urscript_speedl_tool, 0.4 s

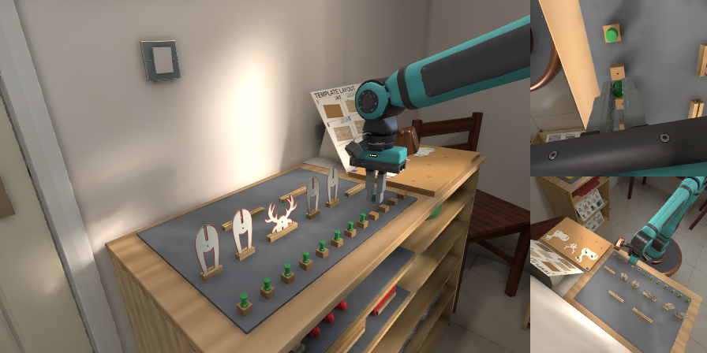R 237 314 655, 0 100 0, -76 0 66, 11. Base. Camera 377, -2 35 94, 100 6 0

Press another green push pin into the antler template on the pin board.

speedl(in_tool([-0.210, 0.040, -0.016, 0.00, 0.00, 0.00]), a=5)
rq_move(255)
set_base([0.000, 0.000, 0.000])
